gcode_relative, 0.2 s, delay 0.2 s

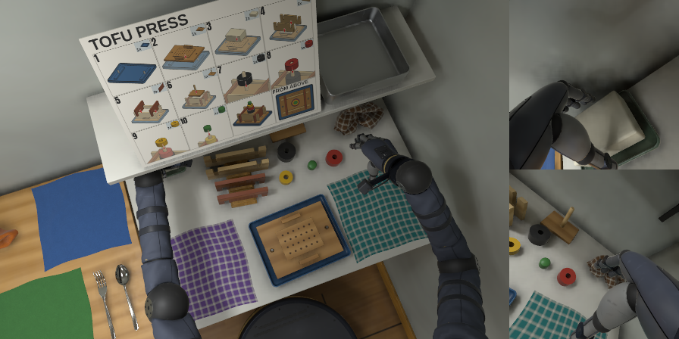R 551 -311 175, 0 0 -100, 100 0 0, 96, tips 15 -12 123, 21 106 124, 4 106 125, -13 107 122, -28 104 102. L 802 224 48, 9 0 -100, -100 0 -9, 95, tips 15 9 124, 20 -98 127, 4 -103 125, -12 -103 122, -28 -99 105. Base. Camera 341 84 1180, 28 -11 -96, -33 -94 1

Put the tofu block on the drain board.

T2 G91 G1 X0.3 Y0.3 Z-4.5 A0.0 B0.0 C0.0 S95.1
